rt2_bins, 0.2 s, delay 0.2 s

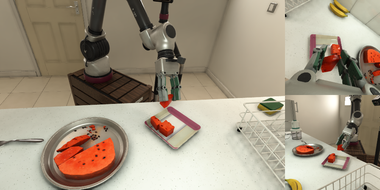R 360 479 1031, 44 49 -75, 84 -52 15, 43. Camera 843 691 1412, -65 -46 -60, -61 79 5

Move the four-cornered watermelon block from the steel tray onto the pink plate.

0 125 129 127 128 128 129 170
